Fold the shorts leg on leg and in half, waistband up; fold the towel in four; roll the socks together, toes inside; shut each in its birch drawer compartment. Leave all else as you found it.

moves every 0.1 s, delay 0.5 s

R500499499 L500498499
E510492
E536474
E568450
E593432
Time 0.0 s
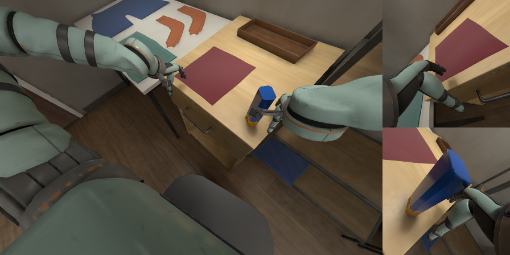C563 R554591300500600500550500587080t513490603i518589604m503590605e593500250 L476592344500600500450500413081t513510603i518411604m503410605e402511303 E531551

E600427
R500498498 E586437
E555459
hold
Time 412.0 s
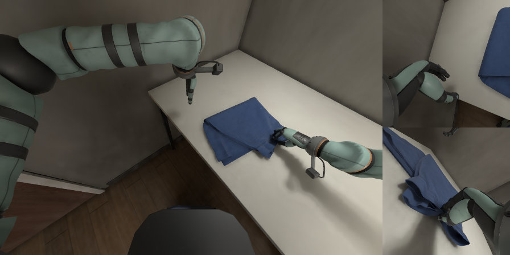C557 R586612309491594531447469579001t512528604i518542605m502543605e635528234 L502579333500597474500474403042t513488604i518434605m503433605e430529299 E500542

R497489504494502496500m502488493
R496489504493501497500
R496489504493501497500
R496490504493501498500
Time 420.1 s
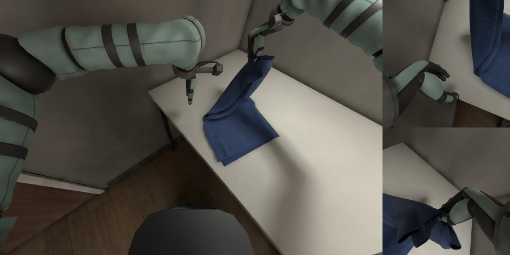C557 R557563366507599485457516589001t512528605i518541605m502541605e601530289 L502579333500597474500474403042t513488604i518434605m503433605e430529298 E500542

R500505494506500503500
R501504491505500503500
R503503488505500503500
R504503485505500503500
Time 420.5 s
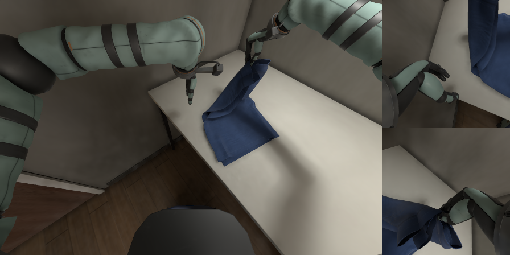C557 R556567367502600496456505590000t512528605i518541605m502541605e605534286 L502579333500597474500474403042t513488604i518434605m503433605e430529298 E500542

R506504482505500503500
R507504480505500502500
R507503479505500502500
R507503479505500503500
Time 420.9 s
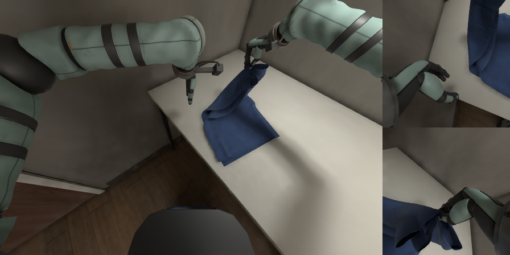C557 R557570365497600504457495590000t512528605i518541605m502541605e612535281 L502579333500597474500474403042t513488604i518434605m503433605e430529298 E500542

R506504479504500503500
R505506480504500502500
R504507482503499501500
R504507482502499501500
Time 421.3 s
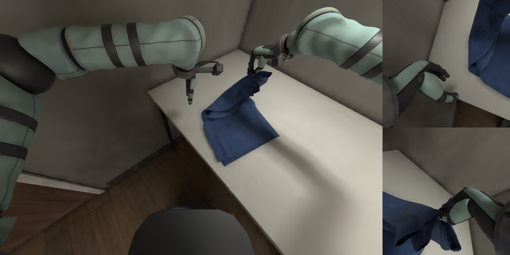C557 R560573357494599512457486589000t512528605i518541605m502541605e620536272 L502579333500597474500474403042t513488604i518434605m503433605e430529298 E500542

R504507482502500502500
R503508482502500502500
R503508482502500501500
R503508483503500501500
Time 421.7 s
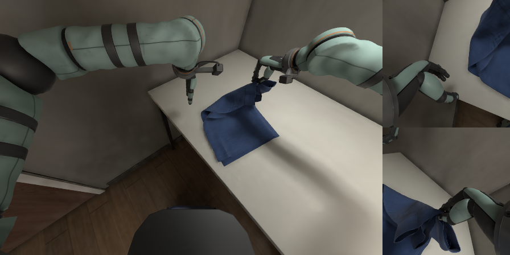C557 R562576349490598519458478588000t512528605i518541605m502541605e626536264 L502579333500597474500474403042t513488604i518434605m503433605e430529298 E500542

R503509483503500501500
R503509483502500501500
R503509483502500501500
R503510483502500501500
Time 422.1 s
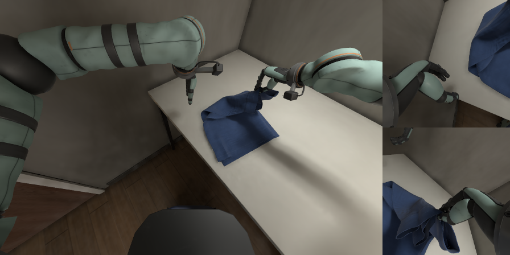C557 R564580342488597523458474587000t512528605i518541605m502541605e630535256 L502579333500597474500474403042t513488604i518434605m503433605e430529298 E500542

R502510484502500501500
R502509484503500501500
R503510485503500501500
R503510485502500501500
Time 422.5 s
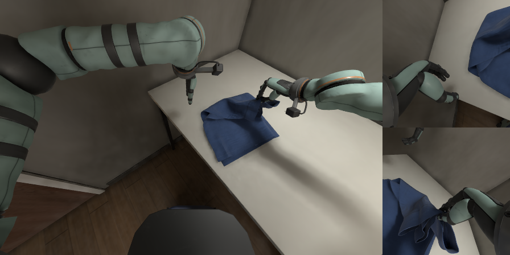C557 R566584335486595527459470586000t512528605i518541605m502541605e632534250 L502579333500597474500474403042t513488604i518434605m503433605e430529299 E500542

R502509485502500501500
R502509486503500501500
R502509486503499501500
R502509487502499501500
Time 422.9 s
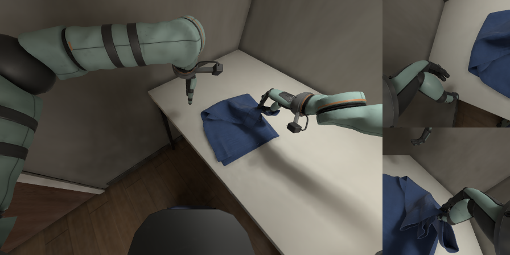C557 R568589328485594531459466585000t512529605i518541605m502541605e634534244 L502579333500597474500474403042t513488604i518434605m503433605e430529299 E500542

R502509487502500501500
R503510487502501501500
R503509488502500501500
R502509488503500501500
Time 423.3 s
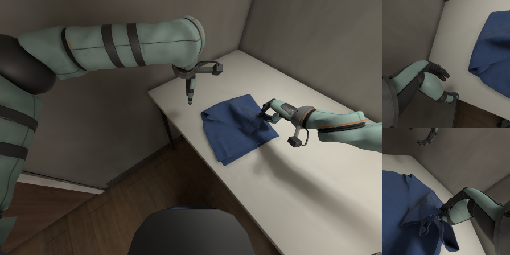C557 R569594323483592534460462583000t512529605i518541605m502541605e635534240 L502579333500597474500474403042t513488604i518434605m503433605e430529299 E500542

R502509488503500501500e501505496
R502509489502500501500e501504497
R502509489502500501500
R502508489502500501500
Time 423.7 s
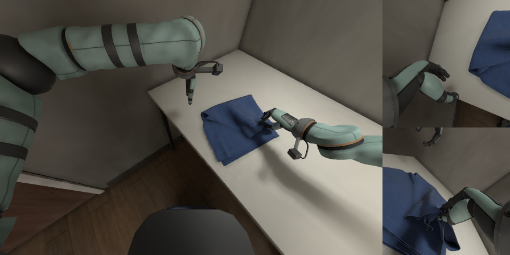C557 R570599318481591537461459582000t512529605i518541605m502541605e636535237 L502579333500597474500474403042t513488604i518434605m503433605e430529299 E500542

R501504493
hold
hold
R500498499
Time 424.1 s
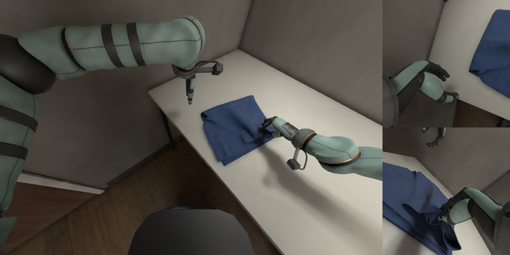C557 R571604313480589540462455581000t512529605i518541605m502541605e636537234 L502579333500597474500474403042t513488604i518434605m503433605e430529299 E500542

R500497499
R500494501498500499500
R501491503496501497500
R501489504495502497500
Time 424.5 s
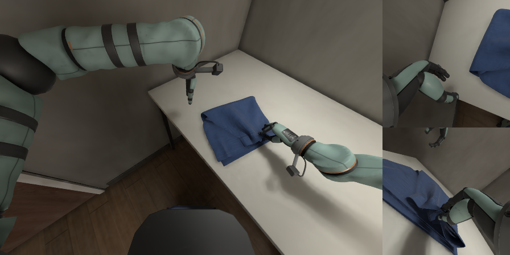C557 R571606312479589542462453580000t512529605i518541605m502541605e637538234 L502579333500597474500474403042t513488604i518434605m503433605e430529299 E500542

R500487504495502497500
R500487504494501497500
R500487505494501497500
R500486506494502497500
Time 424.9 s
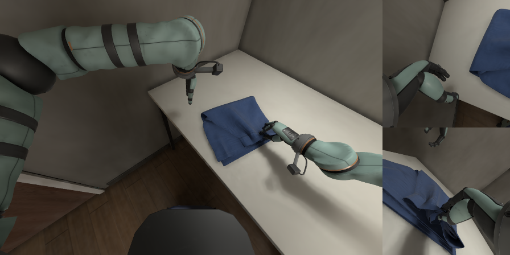C557 R572604312481590539462457582000t512529605i518541605m502541605e636536235 L502579333500597474500474403042t513488604i518434605m503433605e430529299 E500542

R500486505493502496500
R499486505493502496500
R498485505493502497500
R498485505492503497500
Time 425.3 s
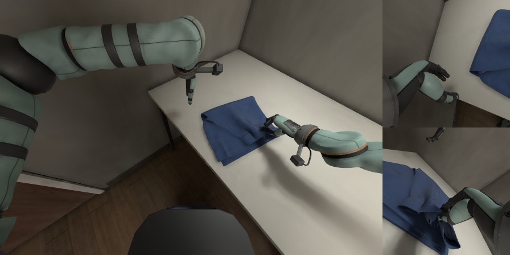C557 R572600315486594531462466586000t512529605i518541605m502541605e635531237 L502579333500597474500474403042t513488604i518434605m503433605e430529299 E500542

R498486506491504497500
R497487506491504497500
R497487506492504498500
R497487506492504498500
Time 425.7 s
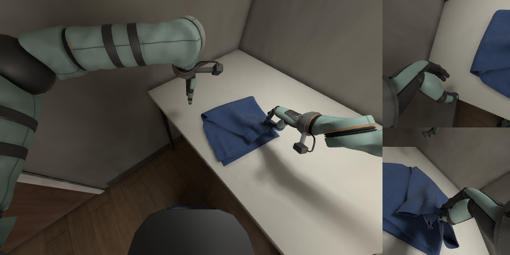C557 R572594318492597521463477590000t512529605i518541605m502541605e634529239 L502579333500597474500474403042t513488604i518434605m503433605e430529299 E500542

R497487506492504497500t505533484
R497488505493504497500
R496489505494503498500
R497489505494503498500
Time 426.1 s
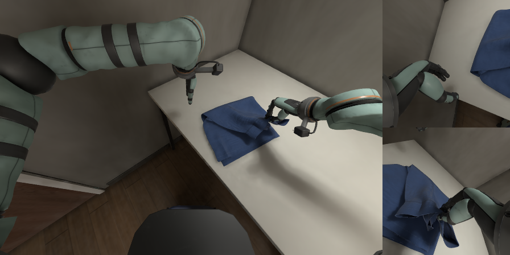C557 R572589320497600509468491594000t512529605i518541605m502541605e634531244 L502579333500597474500474403042t513488604i518434605m503433605e430529299 E500542

R497490504494503498500
R497493502496502498500
R498496500499501499500
R499498499
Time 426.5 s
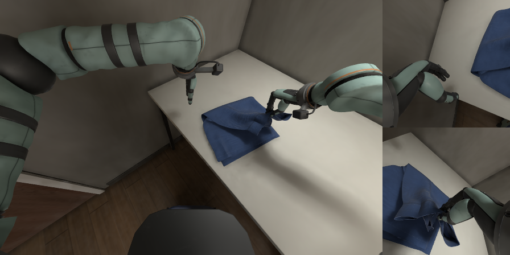C557 R571584323500600498473502596000t512529605i518541605m502541605e632533251 L502579333500597474500474403042t513488604i518434605m503433605e430529298 E500542

hold
hold
hold
R499494503499499500500
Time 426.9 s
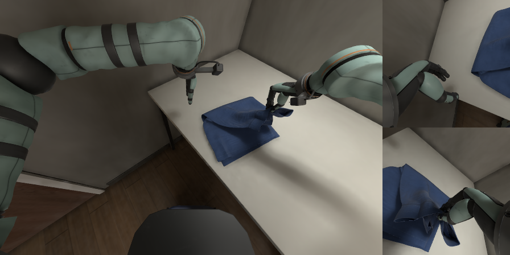C557 R570582324503600492476509597000t512529605i518541605m502541605e630534255 L502579333500597474500474403042t513488604i518434605m503433605e430529298 E500542

R498489507498499499500
R498487509497499499500
R498487509497499499500
R497487509497499499500
R497486510497498499500
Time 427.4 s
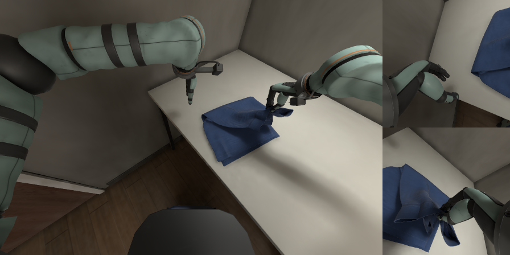C557 R570581325502600491475509596000t512529605i518541605m502541605e630534255 L502579333500597474500474403042t513488604i518434605m503433605e430529299 E500542

R497486511497498499500
R497487511497499499500
R496487512497499499500
R496486512497498499500
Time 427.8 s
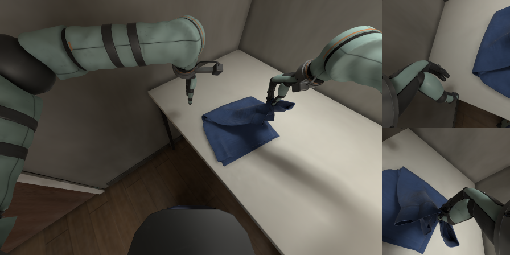C557 R570577329504599486474514596000t512529605i518541605m502541605e628535261 L502579333500597474500474403042t513488604i518434605m503433605e430529298 E500542

R496486513497498499500
R496487513497498498500
R496488514
R496488514499499499500
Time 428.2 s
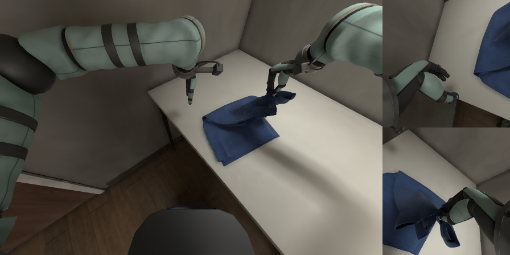C557 R569571334505598481472519594000t512529605i518541605m502541605e624534267 L502579333500597474500474403042t513488604i518434605m503433605e430529298 E500542

R496488513499499500500
R495488513499499500500
R495489513
R495490514500499499500
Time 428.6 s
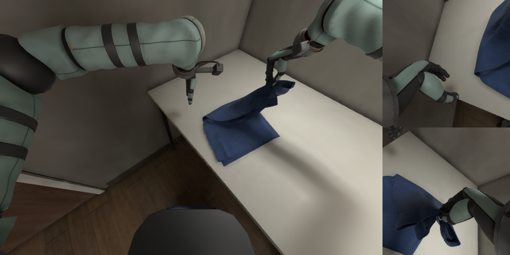C557 R568566341508597477470524592000t512529605i518541605m502541605e618534274 L502579333500597474500474403042t513488604i518434605m503433605e430529298 E500542

R495491513
R495491512
R495491511500499499500
R495491511
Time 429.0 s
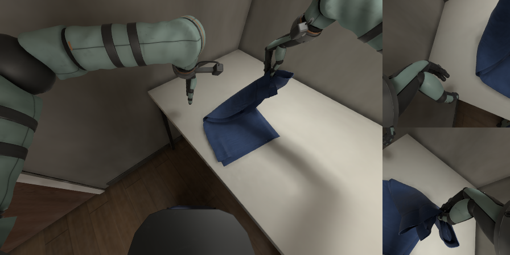C557 R566562347508597475468526591000t512529605i518541605m502541605e613533279 L502579333500597474500474403042t513488604i518434605m503433605e430529298 E500542

R496493512499500500500
R496493511
R497495505500499499500
hold
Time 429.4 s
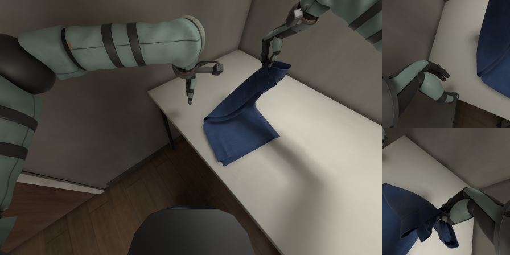C557 R564559353509596475467527591000t512529605i518541605m502541605e607531284 L502579333500597474500474403042t513488604i518434605m503433605e430529298 E500542

hold
hold
R499498499
hold
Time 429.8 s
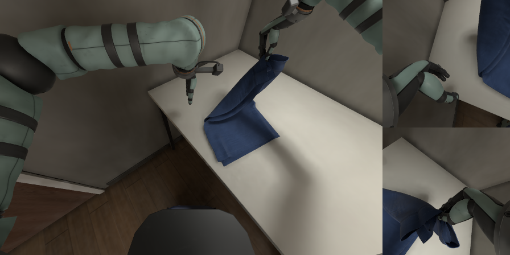C558 R563557358510596474467528590000t512529605i518541605m502541605e602531288 L502579333500597474500474403042t513488604i518434605m503433605e430529298 E500542

hold
hold
hold
hold
